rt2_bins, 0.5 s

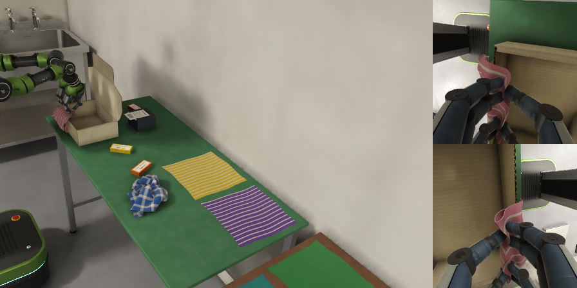R 489 -46 122, -24 10 -96, -97 0 24, 0, tips 0 -6 145, 12 9 145, -12 9 147. L 489 35 122, -24 -10 -96, 97 0 -24, 0, tips 0 7 146, 12 -9 146, -12 -6 148. Base. Camera -50 -1872 1071, 54 66 -52, 80 -59 9

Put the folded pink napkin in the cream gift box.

0 151 128 115 128 126 126 255 128 128 128 128 128 128 128 128 128 150 126 115 127 126 128 255 128 128 128 128 128 128 128 128 128 128 128 128
